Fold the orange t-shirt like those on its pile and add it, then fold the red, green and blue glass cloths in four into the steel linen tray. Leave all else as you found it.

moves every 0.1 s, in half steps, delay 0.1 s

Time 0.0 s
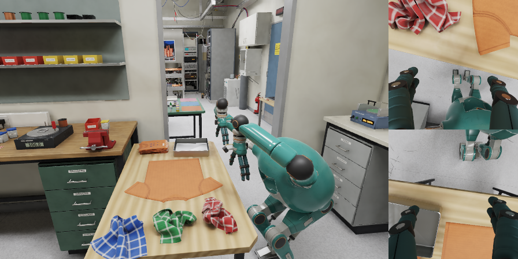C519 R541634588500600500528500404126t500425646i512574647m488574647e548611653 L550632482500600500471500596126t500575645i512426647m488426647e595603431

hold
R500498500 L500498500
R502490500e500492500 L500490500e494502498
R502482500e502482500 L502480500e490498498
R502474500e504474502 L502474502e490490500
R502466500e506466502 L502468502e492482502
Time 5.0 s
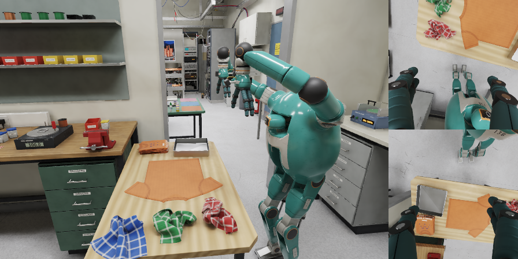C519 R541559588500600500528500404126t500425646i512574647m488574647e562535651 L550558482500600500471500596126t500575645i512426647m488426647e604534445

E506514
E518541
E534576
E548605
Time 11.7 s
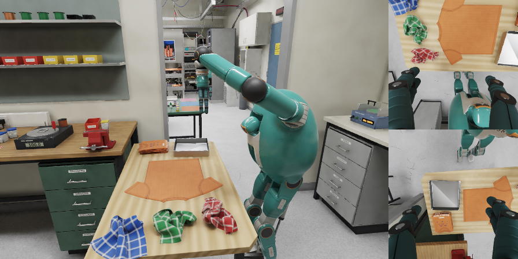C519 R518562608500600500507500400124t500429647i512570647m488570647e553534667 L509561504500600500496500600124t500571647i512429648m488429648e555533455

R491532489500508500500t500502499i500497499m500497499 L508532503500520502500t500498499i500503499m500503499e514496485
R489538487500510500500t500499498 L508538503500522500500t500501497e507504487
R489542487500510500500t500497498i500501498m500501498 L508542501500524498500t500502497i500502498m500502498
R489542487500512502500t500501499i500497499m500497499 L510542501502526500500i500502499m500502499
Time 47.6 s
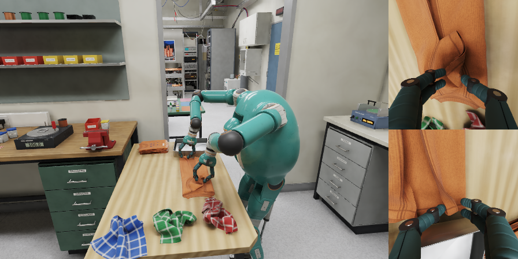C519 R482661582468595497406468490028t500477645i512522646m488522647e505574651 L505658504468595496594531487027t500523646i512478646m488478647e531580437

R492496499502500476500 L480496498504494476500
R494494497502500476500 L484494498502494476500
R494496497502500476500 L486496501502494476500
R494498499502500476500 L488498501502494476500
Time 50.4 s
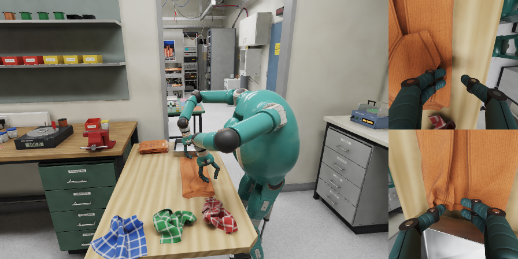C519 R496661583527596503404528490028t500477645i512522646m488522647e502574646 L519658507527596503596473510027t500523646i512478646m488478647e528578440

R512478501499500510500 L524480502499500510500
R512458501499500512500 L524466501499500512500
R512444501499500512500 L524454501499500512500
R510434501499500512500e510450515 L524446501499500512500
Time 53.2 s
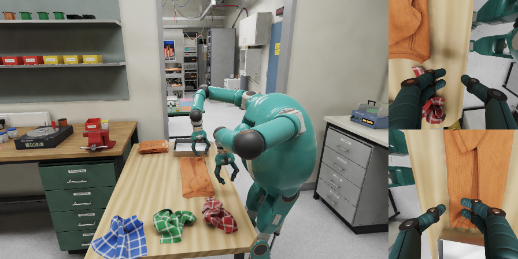C519 R509644555514599501401514490028t500477645i512522646m488522647e515562624 L536644479514599501599486510027t500523646i512478646m488478647e541569407

hold
hold
R502500498500486500500 L476500504498486500500
R505500494498474502500 L451500507498474502500
R505500490498468502500 L441500508498468502500
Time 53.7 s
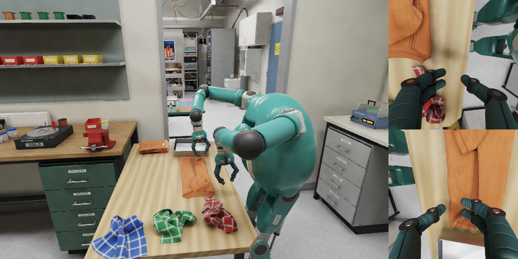C519 R509644555514599502402514487028t500477645i512522646m488522647e515562624 L535644479514599501598486513027t500523646i512478646m488478647e540569407

R505500490498466502500 L441500508498468502500
R505500488498466502500 L443502508498466502500
R505500486498468504500m500501500 L445502508498466504500i500499500m500499500
R505502486498468504500 L447500507498468504500
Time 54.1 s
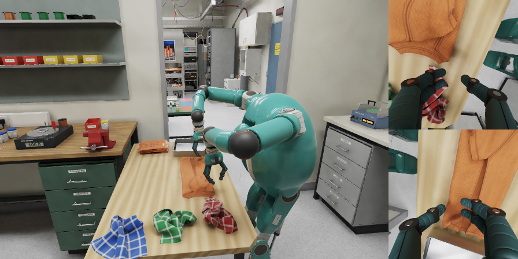C519 R510644553512599503408512463028t500477645i512522646m488522647e513562622 L522644481512599503592487537027t500523646i512478646m488478647e537570410

R506502484498468502500 L447500507498468502500
R506502483498468502500 L451502507498468502500
R506500483496468502500 L453502507496468502500
R506500481496468502500 L455502505496468504500e484496518
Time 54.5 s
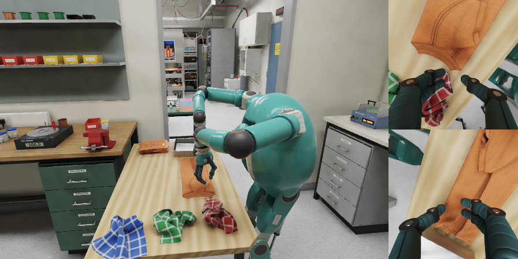C519 R511644550509599504419510442028t500477645i512522646m488522647e512563619 L511644482510599504581490558028t500523646i512478646m488478647e534571413

R506502481498468502500e490496479 L455502505498468504500e486494519
R506502479498468502500 L457502506498468502500
R504502476498468502500 L461500506498468502500
R504504476498468502500 L463502506498468504500
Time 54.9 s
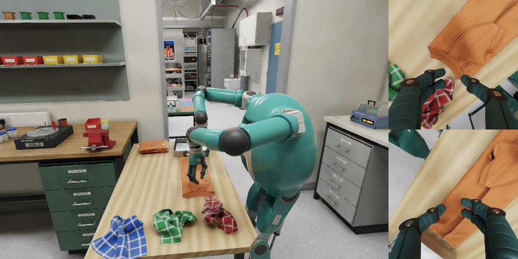C519 R512644546507600504433508426029t500477645i512522646m488523647e510563615 L502644483508600504567492574028t500523646i512477646m488478647e531570417

R504502476498468502500i500501500 L465502506498468504500t500501500
R505502474498468502500 L467502507498468502500
R505502474498468502500 L471502505498468502500
R505502474498468502500 L473502505498468502500
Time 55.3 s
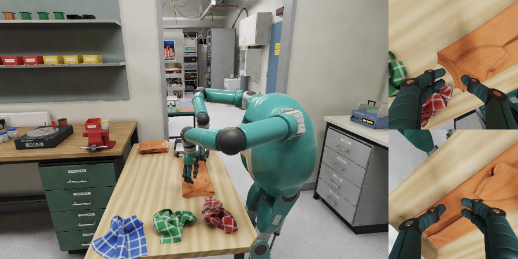C519 R513645540505600503455505411029t500477645i512522646m488523647e508564610 L493645485505600503545495589029t500524646i512477646m488478647e529571421

R505502472498468504500 L477504506498468502500
R505504470498466504500 L479504504496468502500
R503504472498468502500 L481504504496468504500
R503502472496468502500 L485502505498468504500
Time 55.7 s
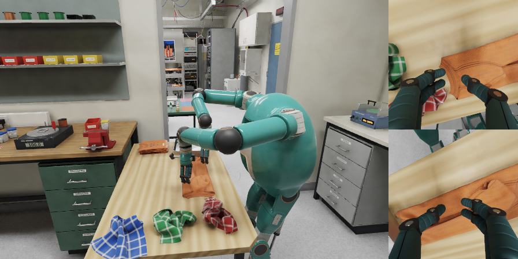C519 R514645535503600503475503403029t500477645i512523646m488523647e506565604 L489645485503600503525497597029t500524646i512477646m488478647e527572424

R505502470496468502500e494498475 L490502503498468502500
R505504470498468502500 L494502503498468502500
R503504470498470502500 L496504504498468502500
R503504468498480502500 L498504504498480502500
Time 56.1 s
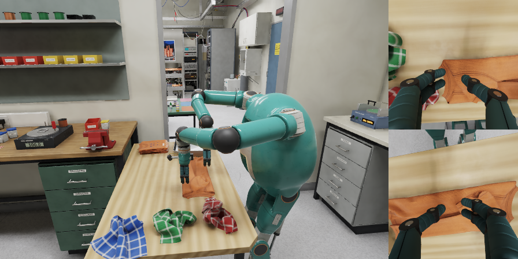C519 R515646529501600501499501400029t500477645i512523646m488523647e505565598 L486646486501600501502499600029t500524646i512477646m488478647e526572426

R503504466 L498504502
R504504464500500500500 L500504502
R504506462 L500506502
R504506458 L500508502
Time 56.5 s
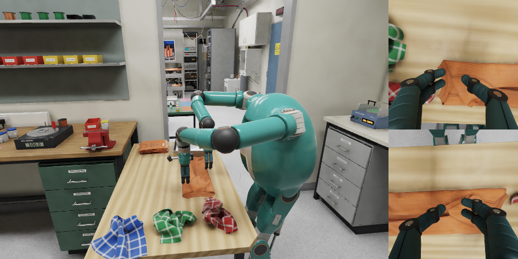C519 R516647521500600500511500401029t500477645i512523646m488523647e504567592 L485647487500600500490500599029t500524646i512477646m488478647e525572427

R504508456 L500508502
R505508454 L502508502
R503508454 L502508502
R503508452 L502510502
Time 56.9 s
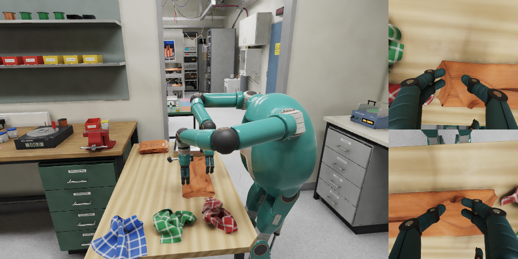C519 R516649512500600500510500401029t500477645i512523646m488523647e503569582 L485648487500600500490500599029t500524646i512477646m488478647e525573427

R503510450 L502510502
R503510448e505506448 L502510502
R504510446e507506446 L502510502
R505512446e511510449 L504510500
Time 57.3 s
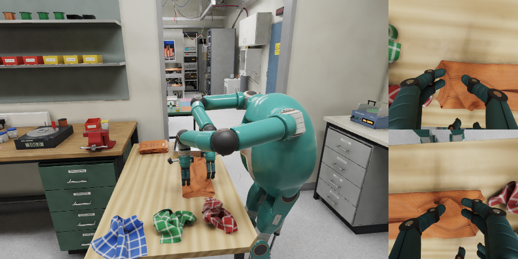C519 R517650502500600500510500401029t500477645i512523646m488523647e504571571 L486650488500600500490500599029t500524646i512477646m488478647e525575427

R505510450 L504510500
R501506468
hold
hold
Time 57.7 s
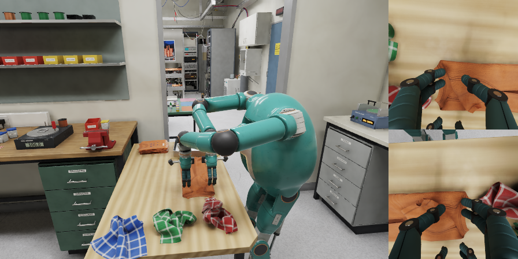C519 R518653491500600500510500401029t500477645i512523646m488523647e506573562 L486652488500600500490500599029t500524646i512477646m488478647e525575428

hold
hold
hold
R500516500 L498516498
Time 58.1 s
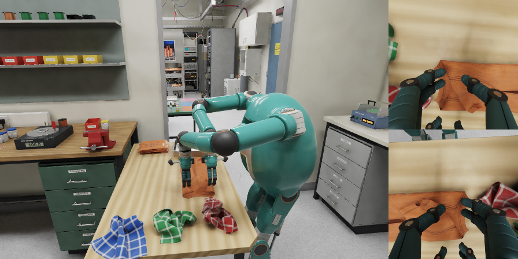C519 R518653491500600500510500401029t500477645i512523646m488523647e506573562 L486652488500600500490500599029t500524646i512477646m488478647e525575428

R498534500 L498530498
R498544498 L498538500
R500540498 L496534500
R500532500 L500530500
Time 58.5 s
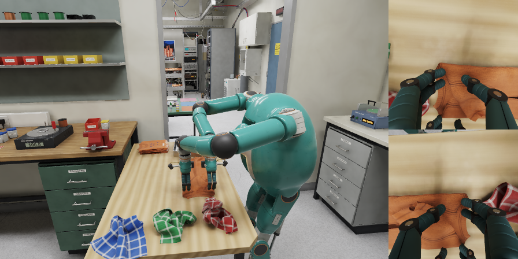C519 R518659491500600500510500401029t500477645i512523646m488523647e506577561 L486658488500600500490500599029t500524646i512477646m488478647e525578428

R500524500 L502524500
R500520498 L500518500
R500518500 L498516500
R500512500 L500512500
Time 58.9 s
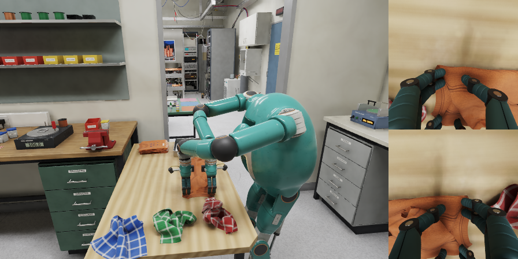C519 R518665491500600500510500401029t500477645i512522646m488523647e507581560 L486663488500600500490500599029t500524646i512478646m488478647e525581429

hold
Rt500499500
Ri500501501
Li500499501
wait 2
Rt500505499i500497500m500495499 L500504500t500495499i500503500m500504499
R500506504t500512496i500491498m500490497 Lt500489497i500508498m500509498
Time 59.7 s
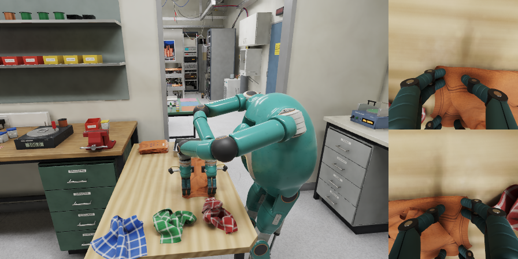C519 R518665491500600500510500401029t500476645i512522646m488522647e507582560 L486664488499600500490500599029t500524645i512478646m488478647e525582429

Rt500521492i500484495m500483495 L500504502t500481493i500514496m500515496
R498504504t500526488i500479492m500479492 Lt500475488i500520492m500520492
R500502504t500519491 L502502504t500481491i500516494m500516494
R500500504t500512495i500489496m500489496 Lt500490496i500510497m500510496
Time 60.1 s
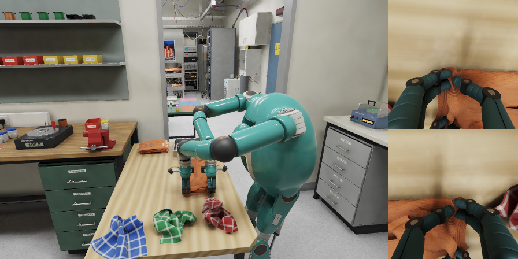C519 R517666491500600500510500401000t500492640i512509643m488509643e507582561 L485664488500600500490500599000t500506639i512490643m488490643e525582430

R500500504t500510496i500491497m500491497 L500500504t500492497i500508498m500509497
Rt500513494i500488496m500488496 L500502504t500489496i500511497m500511496
R500502504t500519490i500483493m500483493 L500502504t500482491i500517493m500517493
R499502506 L500502504t500482490m500518492
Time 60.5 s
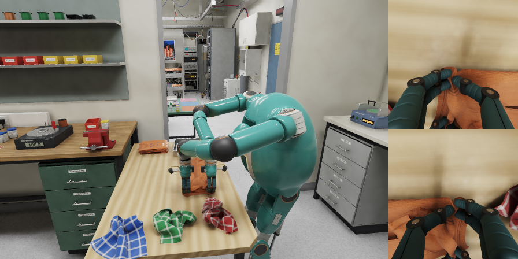C519 R517666492500600500510500401000t500493641i512509644m488508644e507582561 L486664489500600500490500599000t500506641i512490644m488490644e524582430

Lt500483491m500517493
Rt500517491i500485493m500485493 Lt500485492i500515494m500515493
Rt500518490i500483493m500483492 Lt500483490i500517493m500517492
Rt500520488i500482491m500482491 L500504502t500480488i500519491m500520490
R500502502t500521488i500481491m500481491 Li500520491
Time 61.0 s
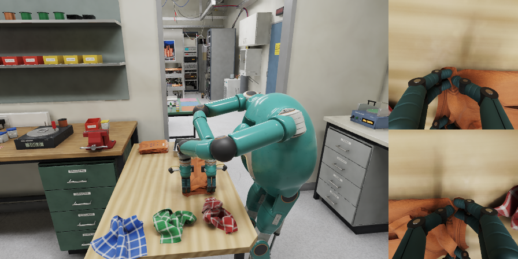C519 R517666492500600500510500401000t500493641i512509644m488508644e507582562 L486664489500600500490500599000t500505641i512490644m488491645e524582431

Lt500479487m500520490
hold
Rt500521487m500481490 Li500520490
Rt500522487i500481490m500480490
R500500502 L500502500
R500488504 L500488502
R499472506 L498474504
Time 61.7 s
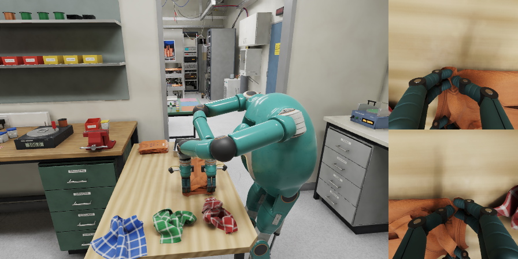C519 R517665493500600500510500401000t500494642i512508644m488508645e507582562 L486664489500600499490501599000t500505641i512491645m488491645e524582431

R499462506e493470507 L497464506m500520490
R501462508i500480490e495470510 L497462510
R501466510e495474512 L499464510
R501464512 L497464512
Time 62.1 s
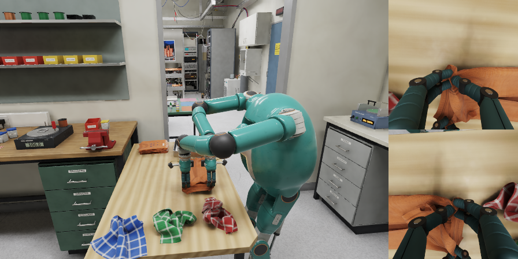C519 R517659494500600500510500401000t500494642i512508644m488508645e505577564 L485658491500600500490500599000t500505641i512491644m488492645e523579431

R499468514t500522486 L499468514
R499466514 L498466516
R498466518 L498466520
R500466522 L498468522
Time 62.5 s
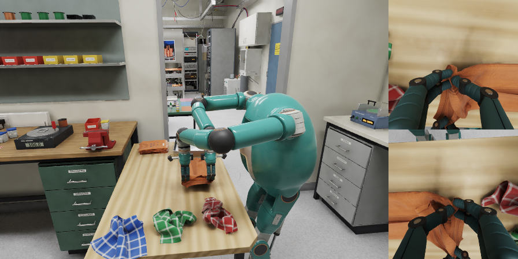C519 R517650497500600500510500401000t500494642i512508644m488508645e504572568 L485649494500600500490500599000t500505641i512491644m488492645e523575432

R497468526 L498468524
R497470526 L497470526
R497474528 L497472528
R497476530 L495474530e491482525
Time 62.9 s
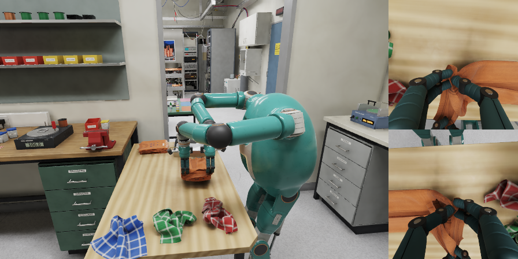C519 R517644502500600500510500401000t500494642i512508644m488508645e504567573 L484643499500600500490500599000t500505641i512491644m488492645e521572436

R497476530 L497478532e491482527
R497478530 L497480532
R497482534 L497482532
R496484536 L497482534
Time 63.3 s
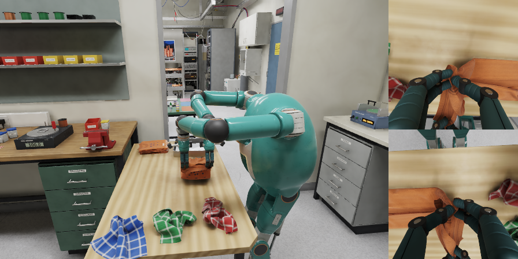C519 R516639509500600500510500401000t500494642i512508644m488508645e503564580 L484637506500600500490500599000t500505641i512491644m488492645e519569441

R498486536 L496486536
R498488536 L496488536
R498494522 L498492524
R499498508
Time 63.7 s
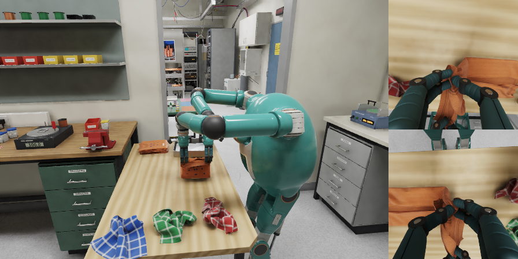C519 R515636517500600500510500401000t500494642i512508644m488508645e504561588 L483634514500600500490500599000t500505641i512491644m488492645e517567448

hold
hold
hold
hold
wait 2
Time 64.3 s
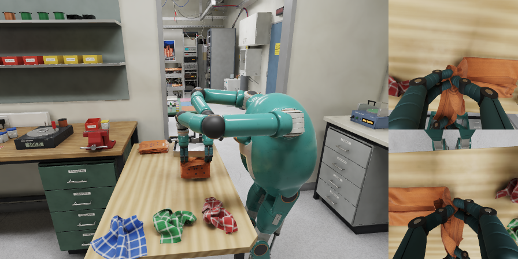C519 R515636517500600500510500401000t500494642i512508644m488508645e504561589 L483634514500600500490500599000t500505641i512491644m488492645e517567449

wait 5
B500496500
B500490500
B500482500
B500476500
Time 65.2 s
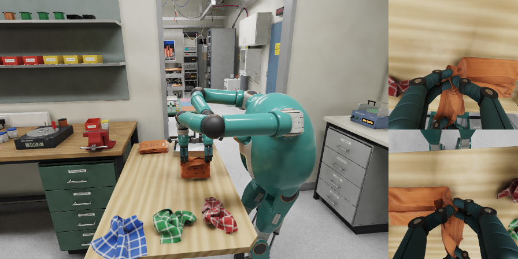C519 R515636519500600500510500401000t500494642i512508644m488508645e504561591 L483634516500600500490500599000t500505641i512491644m488492645e517567451

B500471500
B500467500
B500467500
B500468500
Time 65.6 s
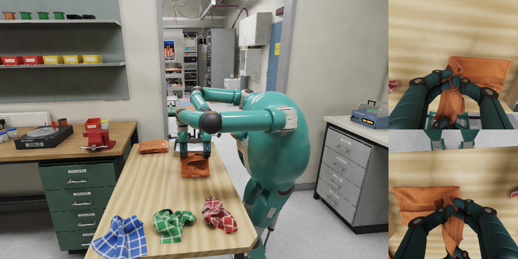C519 R514636532500600500510500401000t500494642i512508644m488508645e502561603 L481634529500600500490500599000t500505641i512491644m488492645e516567462

B500471500
B500475500
B500482500
B500489500
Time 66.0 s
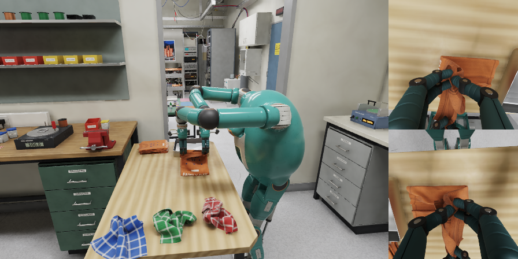C519 R512636545500600500510500401000t500494642i512508644m488508645e501561615 L480634541500600500490500599000t500505641i512491644m488492645e514567475

hold
hold
B500500500
hold
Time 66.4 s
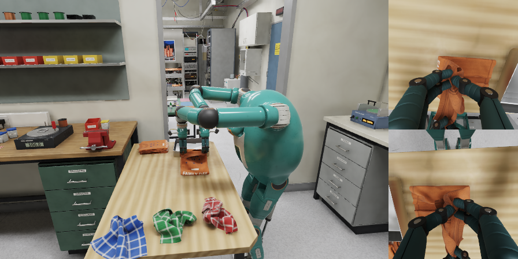C519 R512636546500600500510500401000t500494642i512508644m488508645e501561618 L480634543500600500490500599000t500505641i512491644m488492645e514567478

hold
R499506508496500500500 L499506508496500500500
R497512514494500499500 L499514512494500499500
R496518520492500499500 L498518518492500499500
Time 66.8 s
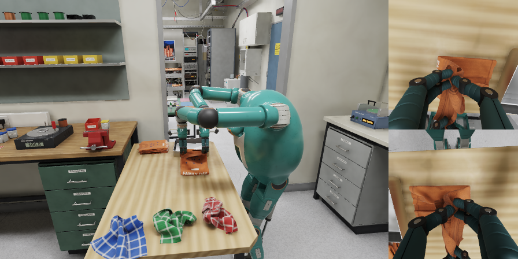C519 R512636547500600499510499401000t500494642i512508644m488508645e501562619 L480635543500600499490501599000t500505641i512491644m488492645e514567479

R498520522490500499500 L498518520490500499500
R498520522490500499500 L500520522490500499500
R498520522490500499500 L500522522492500499500
R498522522492500499500 L498524522492500499500
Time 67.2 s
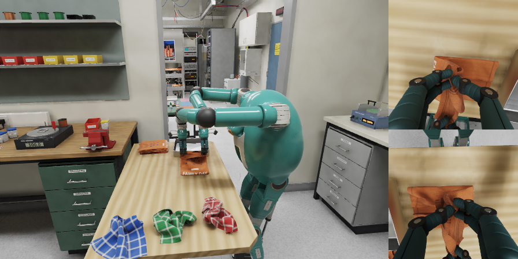C519 R511641551501600491510491401000t500494642i512508644m488508645e502565628 L480639548501600491490509599000t500505641i512491645m488492645e513569487

R498524524492500499500 L498524524490500499500
R498526524490500499500 L497526526490500499500
R498526524490500499500 L497526526492500499500
R497526526490500499500 L498526524492500499500
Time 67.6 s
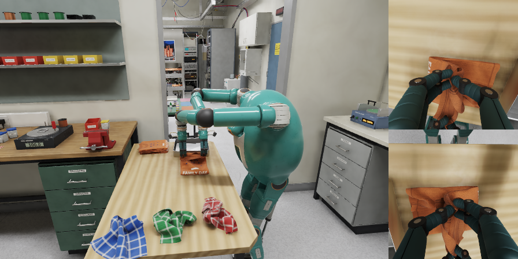C519 R511646556501599485510485402000t500494642i512508644m488508645e504569636 L479645553502599485490515598000t500505641i512491645m488492645e512572497

R498526524490500499500 L500526522490500501500
R496526522492500499500 L500526522492500501500
R498524522494500499500 L498524522494500499500
R498522520494500499500 L498522522494500499500
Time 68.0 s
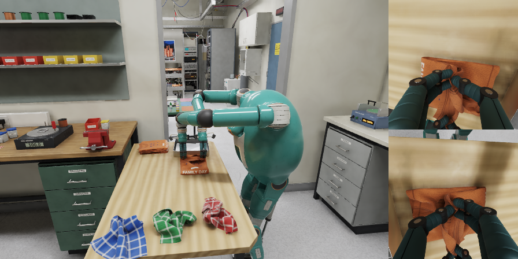C519 R510651561502598478510478403000t500494642i512508644m488508645e507573645 L478650558502598479490521597000t500505641i512491645m488492645e513575507

R498522520494500499500 L498522520494500499500
R498522520494500499500 L498522518494500499500
R498520518494500499500 L498522518494500499500
R499514512 L499514512
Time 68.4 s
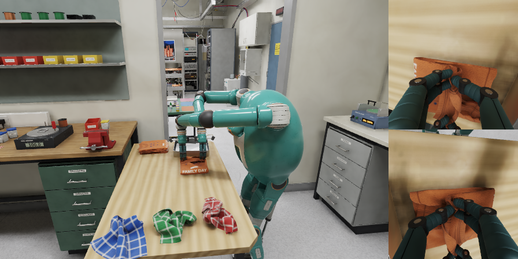C519 R510655565503597475510475404000t500494642i512508644m488508645e510576651 L478654561503597475490525596000t500505641i512491645m488491645e516579516

L500504504498500502500
L500500500
L502500500500500500500
hold
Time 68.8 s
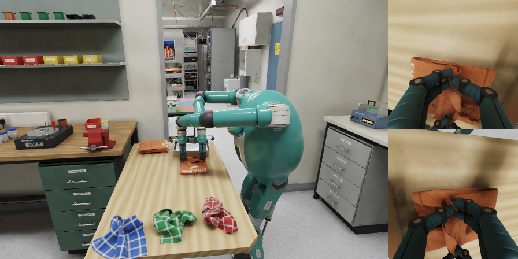C519 R510657566503596473510473404000t500494642i512508645m488508645e511577653 L478656563502596473490527596000t500505641i512491645m488491645e517581519

hold
hold
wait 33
R500502504504500500500 L497502506506500501500
R499502508510500501500 L497502510510500501500
